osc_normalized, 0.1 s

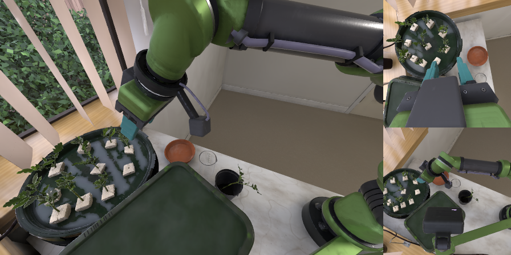R 302 499 1065, 40 39 -83, 70 -71 1, 47. Camera 58 471 1253, 69 -26 -67, -35 -94 0

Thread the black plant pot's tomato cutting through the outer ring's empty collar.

[0.022, -0.091, -0.002, -0.031, 0.066, -0.223, 0.06]
